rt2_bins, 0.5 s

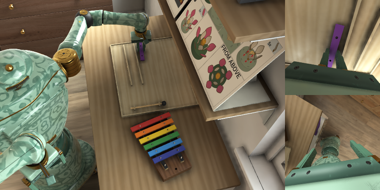R 417 -140 290, 0 0 -100, 0 -100 0, 110. L 147 710 28, 0 1 -100, -72 -70 -1, 21. Base. Camera 867 -207 1206, -35 46 -82, 79 61 0

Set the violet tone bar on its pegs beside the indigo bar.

0 128 128 128 128 128 128 0 150 108 187 127 128 167 255 128 128 128
